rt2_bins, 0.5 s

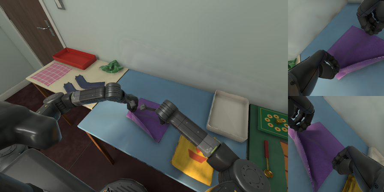R 494 -85 71, -16 0 -99, 97 20 -16, 0, tips 15 44 123, 21 54 125, 4 52 125, -12 51 122, -27 53 109. L 492 102 70, -16 0 -99, -97 20 16, 0, tips 16 -46 122, 21 -54 125, 4 -57 125, -13 -52 122, -27 -53 110. Base. Camera 117 -206 725, 58 34 -74, 45 -89 -5

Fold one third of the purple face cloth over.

0 128 128 128 128 128 128 255 128 128 128 128 128 128 128 128 128 128 128 128 128 128 128 128 128 128 128 128 128 255 128 128 128 128 128 128 128 128 128 128 128 128 128 128 128 128 128 128
